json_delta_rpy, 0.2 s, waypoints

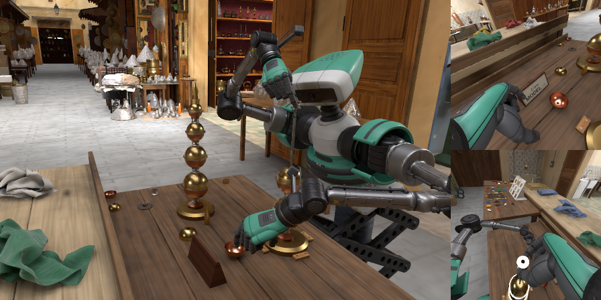R 387 119 443, -39 31 -87, 64 77 -1, 12, tips 15 27 124, 15 62 126, 7 45 63, -10 42 56, -22 42 51. L 561 232 111, -15 -39 -91, -94 35 0, 50, tips 15 -2 125, 15 -91 126, 7 -44 74, -10 -40 66, -21 -39 59. Base. Camera 950 877 578, -41 -87 -29, -91 42 2

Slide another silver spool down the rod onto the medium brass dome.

{"right": {"position": {"x": -0.6, "y": -0.2, "z": -21.4}, "grip": 0.00, "thumb": {"thumb_x": 1.6, "thumb_y": 12.0, "thumb_z": -3.0}, "index": {"index_x": 1.9, "index_y": -11.2, "index_z": -3.3}, "middle": {"middle_x": 0.0, "middle_y": 0.0, "middle_z": -0.1}, "ring": {"ring_x": 0.2, "ring_y": -0.1, "ring_z": 0.3}, "little": {"little_x": 0.7, "little_y": -0.8, "little_z": 0.6}}, "left": {"position": {"x": -0.3, "y": -0.1, "z": 0.4}, "thumb": {"thumb_x": 0.1, "thumb_y": -0.1, "thumb_z": 0.0}, "index": {"index_x": 0.0, "index_y": -0.2, "index_z": 0.0}, "middle": {"middle_x": 0.0, "middle_y": 0.0, "middle_z": 0.1}, "ring": {"ring_x": -0.1, "ring_y": -0.2, "ring_z": 0.1}, "little": {"little_x": -0.4, "little_y": -0.4, "little_z": -0.5}}, "base": {"forward": 0.1, "left": 0.1, "turn_left": 0.0}}
